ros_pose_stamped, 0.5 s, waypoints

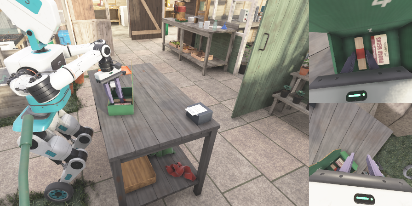R 479 -239 202, 13 0 -99, -76 -64 -10, 49. L 490 44 23, 26 0 -97, -2 -100 0, 40. Base. Camera 581 -1070 689, 11 84 -54, 99 -13 1
right_pose: {position: {x: 0.4794, y: -0.2391, z: 0.2016}, orientation: {x: -0.904, y: 0.422, z: -0.061, w: 0.028}}
right_gripper: {position: 0.0486}
left_pose: {position: {x: 0.4897, y: 0.0441, z: 0.0230}, orientation: {x: 0.991, y: -0.011, z: 0.130, w: 0.000}}
left_gripper: {position: 0.0402}
base: {forward: 0.0000, left: 0.0000, turn_left: 0.000}

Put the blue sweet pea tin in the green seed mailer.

right_pose: {position: {x: 0.4792, y: -0.2392, z: 0.2014}, orientation: {x: -0.904, y: 0.422, z: -0.061, w: 0.028}}
left_pose: {position: {x: 0.4693, y: 0.0883, z: 0.1206}, orientation: {x: 0.992, y: 0.055, z: 0.114, w: -0.003}}
left_gripper: {position: 0.0742}
base: {forward: 0.0000, left: 0.0001, turn_left: 0.000}
